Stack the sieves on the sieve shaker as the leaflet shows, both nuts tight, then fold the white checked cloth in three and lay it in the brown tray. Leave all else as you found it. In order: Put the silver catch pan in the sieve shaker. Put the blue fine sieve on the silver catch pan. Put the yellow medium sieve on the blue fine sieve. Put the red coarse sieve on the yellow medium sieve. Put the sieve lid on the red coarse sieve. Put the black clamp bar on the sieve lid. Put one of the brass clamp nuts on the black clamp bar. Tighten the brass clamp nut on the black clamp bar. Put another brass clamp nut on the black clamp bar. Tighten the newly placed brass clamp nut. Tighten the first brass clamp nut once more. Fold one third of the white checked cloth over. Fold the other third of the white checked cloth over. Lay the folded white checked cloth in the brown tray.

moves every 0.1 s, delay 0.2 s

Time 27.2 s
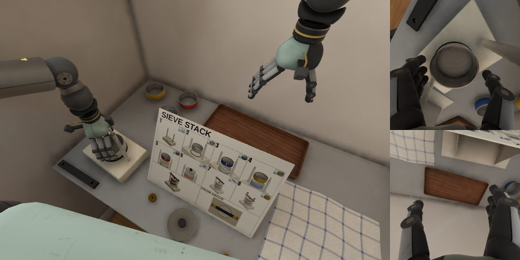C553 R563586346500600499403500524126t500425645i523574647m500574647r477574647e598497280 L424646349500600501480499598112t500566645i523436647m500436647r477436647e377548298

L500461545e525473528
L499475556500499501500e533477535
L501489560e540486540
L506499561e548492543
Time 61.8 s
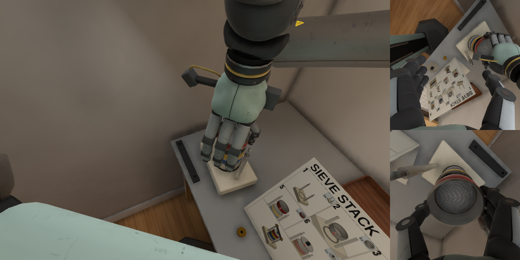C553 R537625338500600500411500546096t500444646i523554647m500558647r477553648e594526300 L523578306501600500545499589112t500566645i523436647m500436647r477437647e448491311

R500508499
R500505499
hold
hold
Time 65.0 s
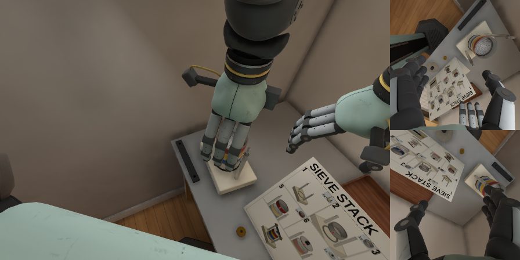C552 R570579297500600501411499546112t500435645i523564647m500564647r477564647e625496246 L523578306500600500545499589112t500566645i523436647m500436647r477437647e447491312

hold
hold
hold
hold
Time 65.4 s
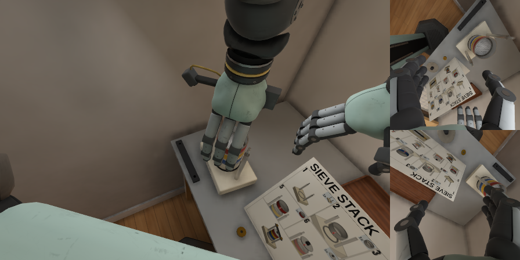C553 R571577294500600500411500547112t500435645i523564647m500564647r477564647e626496242 L523578306500600500545500589112t500566645i523436647m500436647r477437647e448491311

hold
R498499499
hold
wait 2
B499500498
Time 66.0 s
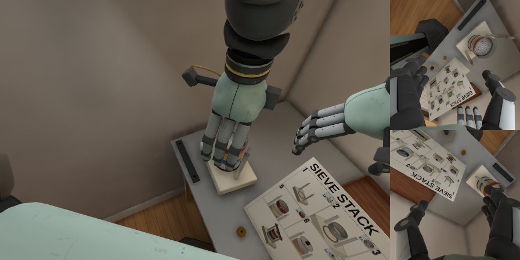C553 R571577294500600500411500546112t500435645i523564647m500564647r477564647e626496243 L523578306500600500545499589112t500566645i523436647m500436646r477437647e448491311

B495499491
B488497479
B481496466
B475495455
B470494444
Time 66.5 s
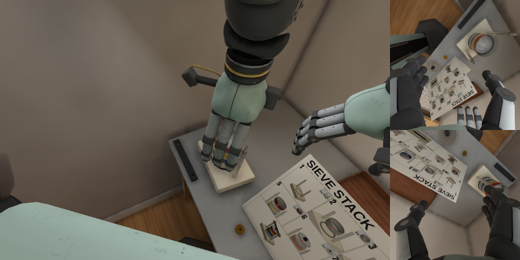C553 R571577294500600500411500546112t500435645i523564647m500564647r477564647e626495241 L523578306501600500545500589112t500566645i523436647m500436647r477437647e448490310

B465493436
B462493429
B459493426
B459493424
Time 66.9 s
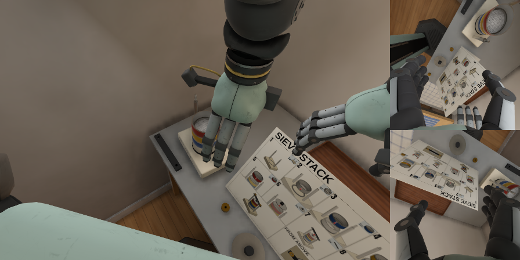C553 R571577294500600500411500546112t500435645i523564647m500564647r477564647e626495242 L523577306500600500545499589112t500566645i523436647m500436647r477437647e447490311

B458493424
B460493426
B463493433
B468494441
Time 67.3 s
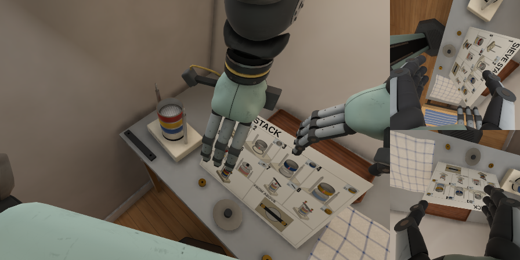C553 R571577294500600500411500546112t500435645i523564647m500564647r477564647e626495236 L523577306500600500545499589112t500566645i523436647m500436646r477437647e450491310

B473495450
B478496458
B484497470
B491498482
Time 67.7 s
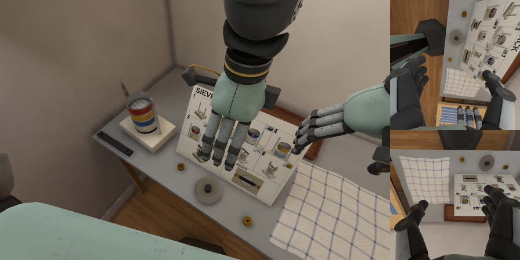C552 R571577295500600500411500546112t500435645i523564647m500564647r477564647e625496241 L523577307500600501545499589112t500566645i523436647m500436646r477437647e448491312

hold
hold
hold
hold
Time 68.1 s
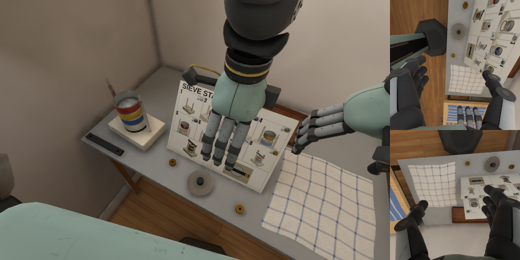C552 R571577295500600500411500546112t500435645i523564647m500564647r477564647e625496244 L523577307500600501545499589112t500566645i523436647m500436647r477437647e447491313

hold
L497513499t500498500m500501500
L495529503t500494500i500504500m500505500r500503500
L492545507t500491500i500507500m500508500r500507500
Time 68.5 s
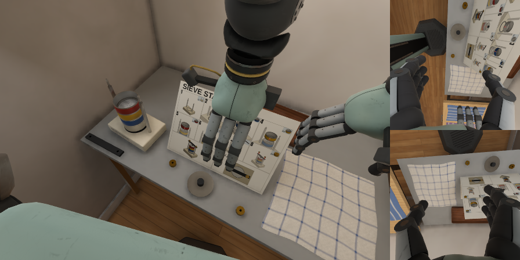C553 R571577294500600500411500546112t500435645i523564647m500564647r477564647e626496242 L523578306500600500545499589112t500566645i523436647m500436646r477437647e448491311

L491554509t500489500i500510500m500510500r500510500
L490559508500500500500t500491500i500511500m500511500r500511500e508528522
L490557506t500493500i500511500m500511500r500511500e509528519
L490558505t500495500i500511500m500511500r500511500e509532520
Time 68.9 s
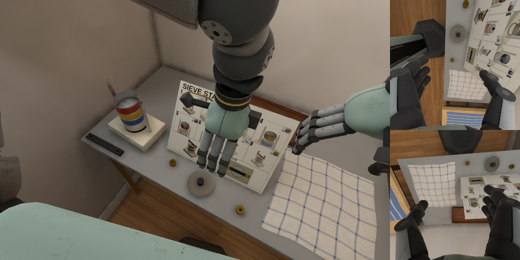C552 R571577295500600500411500546112t500435645i523564647m500564647r477564647e626496243 L520596309500600500545500589097t500558645i523443647m500443646r477443647e449500320

L490559506t500494500i500511500m500512500r500511500e509536520
L490559508t500493500i500512500m500512500r500511500e508538519
L490559508t500491500i500511500m500511500r500511500e507539517
L490557508t500491500i500505500m500505500r500505500e507538514
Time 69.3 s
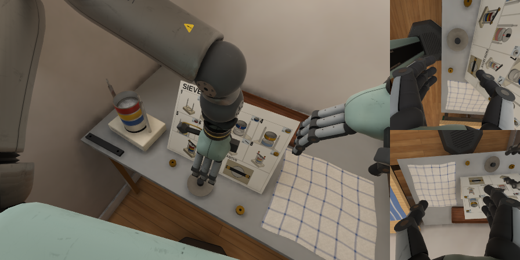C552 R571577294500600500411500546112t500435645i523564647m500564647r477564647e626496243 L517621312500600500546500589077t500552645i523456647m500457646r477456647e453513328

L490555507500501500500t500491500i500504500m500504500r500505500
L494544504t500490500i500503500
L496532501501500500500t500498500i500502500
L498516499t500494499i500505499m500505499r500505499
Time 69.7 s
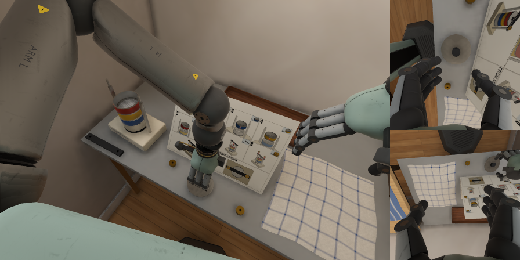C553 R571577294500600500411500546112t500435645i523564647m500564647r477564647e626496242 L513647316500600500546500589059t500542645i523465647m500466647r477465647e456530335

L499504499t500498500i500501500m500501500r500501500
Li500501500
Lt500493499i500502499m500502500r500502499
L499501500t500499500i500502500m500501500r500502500
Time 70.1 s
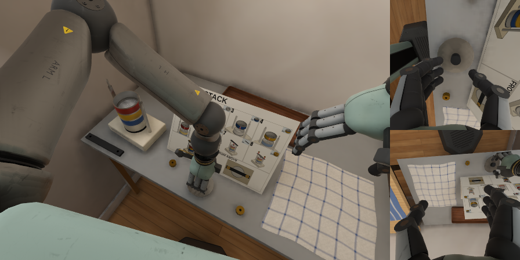C553 R571577294500600500411500546112t500435645i523564647m500564647r477564647e626496242 L512656316500600500546500589049t500536645i523469647m500469646r477469647e458537336

L496511501t500496500r500501500
L494522502i500501500m500501500r500502500
L494526502t500499500i500501500r500501500e496523504
L496523501500500499500t500497500i500504500m500504500r500504500e494528503
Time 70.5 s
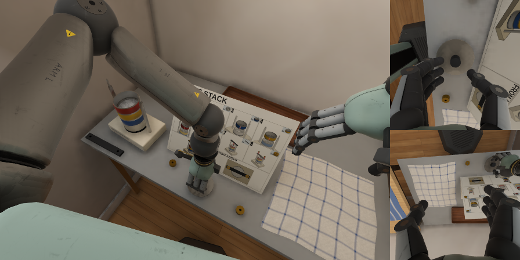C553 R571577294500600500411500546112t500435645i523564647m500564647r477564647e626496243 L511659317500600500546500589045t500533644i523470646m500470646r477470647e458539336

L498513500t500494500i500507500m500507500r500507500e495518502
L499504499t500491500i500510500m500510500r500510500e497507501
L500499499500500500500t500489500i500511500m500511500r500512500
Lt500489500i500511500m500511500r500512500
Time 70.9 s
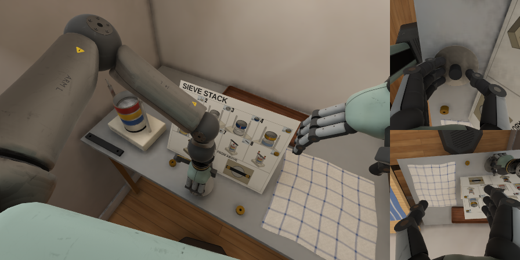C553 R571577294500600500411500546112t500435645i523564647m500564647r477564647e626495242 L510667317500600500546500589039t500530644i523474646m500473646r477474646e456548337

Lt500489500i500505500m500504500r500505500
L499499500t500502500i500505500m500499500r500505500
Lt500497498i500501499m500504498r500501499
Lt500492496i500504498m500509497r500504498
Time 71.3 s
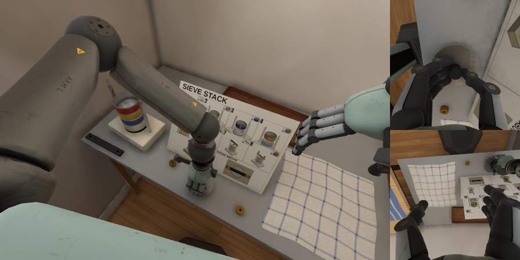C553 R571577294500600500411500546112t500435645i523564647m500564647r477564647e626496243 L510667317500600500546500589022t500520645i523485646m500481647r477486647e456548338

Lt500485494i500506497m500512496r500506497
Lt500485495
hold
Lm500514496r500502500
Li500501500
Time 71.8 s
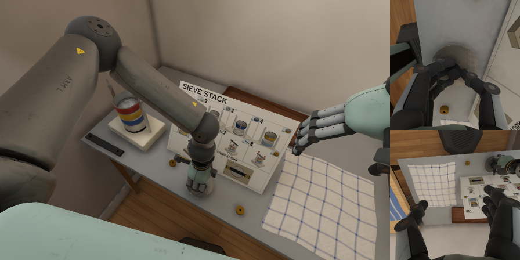C553 R571577294500600500411500546112t500435645i523564647m500564647r477564647e626496242 L510667317500600500546500589020t500518644i523492644m500480647r477492644e456548338

Lm500516495r500502500
Li500501500
L499497499
L496485500
L491471503500499500500
L477466509500496500500
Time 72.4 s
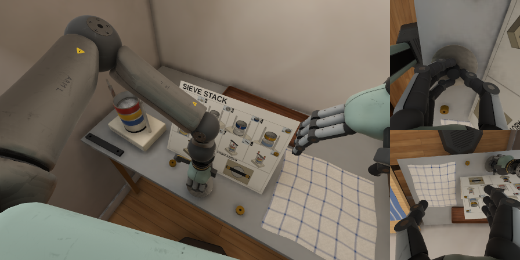C553 R571577294500600500411500546112t500435645i523564647m500564647r477564647e626496242 L510667317500600500546500589020t500517644i523493643m500479647r477495644e456548338

L463467514500494500500
L453469518500493500500i500501500m500518494e444475491
L448470520500492500500e435483486
L445471521500491500500e430492480
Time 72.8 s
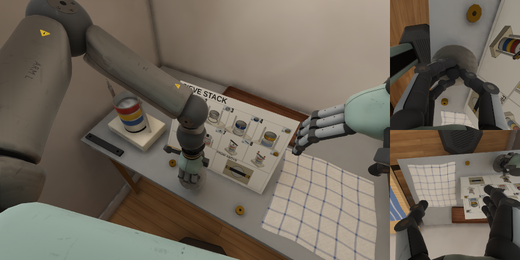C553 R571577294500600500411500546112t500435645i523564647m500564647r477564647e626496242 L501654321500600500542500591020t500517644i523493643m500479647r477495644e443538337

L445472521500491500500
L446471521500492500500
L448472521500492501500
L448472521500492501500e455494467
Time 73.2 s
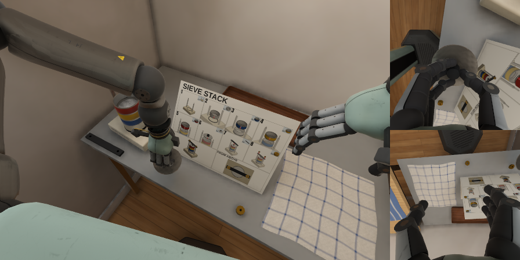C553 R571577294500600500411500546112t500435645i523564647m500564647r477564647e626496242 L478641331501600500530500596020t500517644i523494643m500479647r477495644e413532327

L448472521500492500500e460496466
L447471521500491500500
L448471520500492501500
L448471521500492501500e479499474
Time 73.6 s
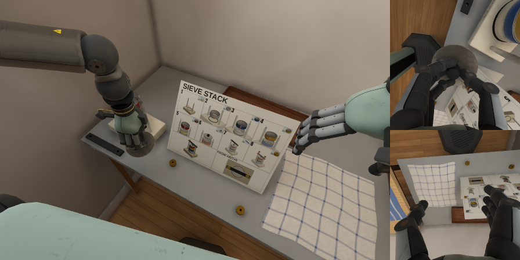C553 R571577294500600500411500546112t500435645i523564647m500564647r477564647e626496242 L455629340501600500518500598020t500517644i523494643m500479647r477495644e391530312

L451472524500491501500e487496481
L459472533500490501500e498493494
L472475541500489502500e512487510
L496482550500489502500e529481527
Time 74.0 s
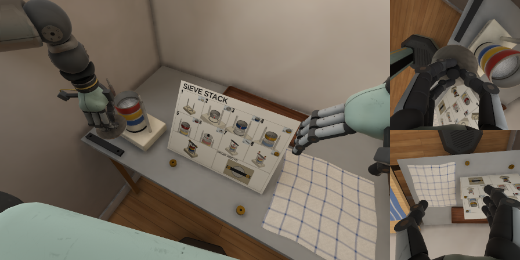C553 R571577294500600500411500546112t500435645i523564647m500564647r477564647e626496243 L435618349501600500506500600020t500517644i523494643m500479647r477495644e381531299

L519490553500490501500e543480539
L531496550501491501500e548486540
L532499542501493501500e545493534
L523504528501495500500
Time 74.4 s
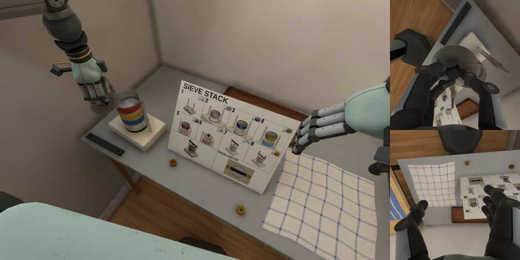C553 R571577294500600500411500546112t500435645i523564647m500564647r477564647e627495243 L429609371501600499488501599020t500517644i523494643m500479647r477495644e392524309

L513508515501497500500
L505507505
hold
Lt500490497m500519494
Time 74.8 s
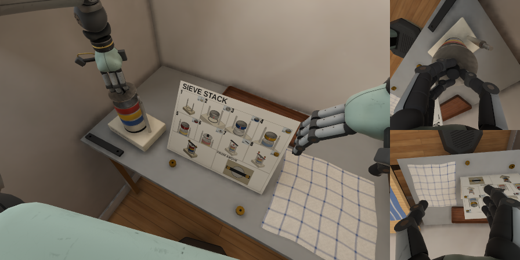C553 R571577294500600500411500546112t500435645i523564647m500564647r477564647e626495242 L438611384500600499480501598020t500517644i523494643m500479647r477495644e405523320

L500498499
L500499499
L497505495
L495511492
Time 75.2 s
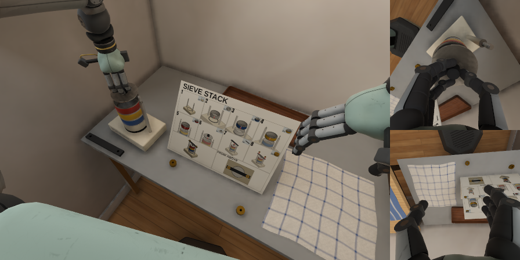C553 R571577294500600500411500546112t500435645i523564647m500564647r477564647e626495242 L439612385500600500480500598020t500517644i523494643m500479648r477495644e406524320

L496511493t500488496i500501500m500519493r500501500
L499510496
L500509499
R501500499 L501508499500500501500
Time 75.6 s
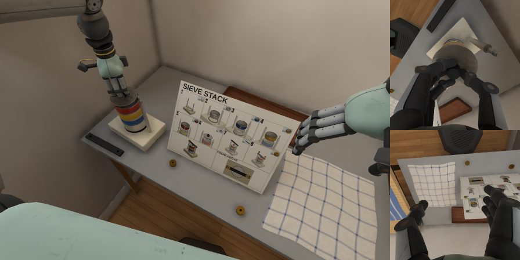C553 R571577294500600500411500546112t500435645i523564647m500564647r477564647e626495242 L437616383500600500480500598020t500517644i523494643m500480648r477495644e403526319

L500505499
hold
hold
Lt500491497m500515496r500501500
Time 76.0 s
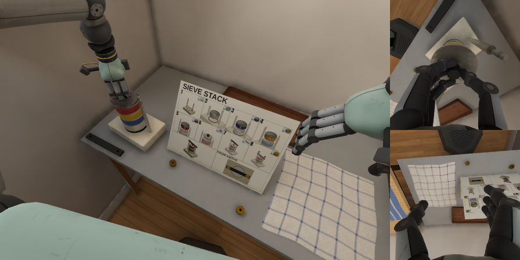C552 R571577294500600500411500546112t500435645i523564647m500564647r477564647e626496243 L437618384500600500480500598020t500517645i523495643m500480647r477496644e403527321

L499503498t500497499m500505499r500501500
Lt500501500m500500501r500499500
Li500499500m500499500
Lt500501500i500498500r500498500
